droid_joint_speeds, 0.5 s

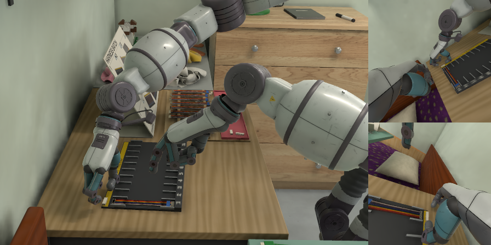R joints 82 -1 -104 45 109 -31 -37, 780 244 22, 1 4 -100, 35 94 5, 26, tips 24 26 133, 25 91 135, 9 55 93. L joints 15 48 -9 122 33 -75 29, 572 345 155, -1 0 -100, -100 2 1, 0, tips 44 -96 117, 40 -136 149, 7 -50 81. Torso joints 543. Base. Camera 594 1237 697, -1 -91 -42, -100 0 3

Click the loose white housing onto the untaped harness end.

[0.33, -0.07, -0.72, 0.33, -0.73, 0.43, 1.84, 0.77, 0.000, 0.000, 0.000, 0.000, 0.000, 0.000, 0.000, 0.000, 0.000, -0.07, -0.12, -0.13, -0.03, -0.21, 0.09, 0.03, 1.00, 0.000, 0.000, 0.000, 0.000, 0.000, 0.000, 0.000, 0.000, 0.000, 0.000, 0.000, 0.000, 0.000]
